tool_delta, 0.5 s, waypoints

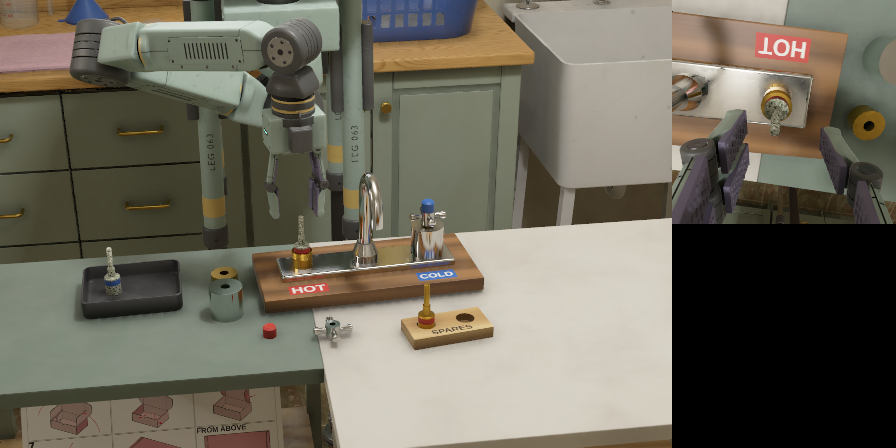R -72 694 1509, -1 100 0, -95 -1 -30, 52. Camera 838, -1 44 90, 100 2 0

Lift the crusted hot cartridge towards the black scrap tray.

R502493559501500500500
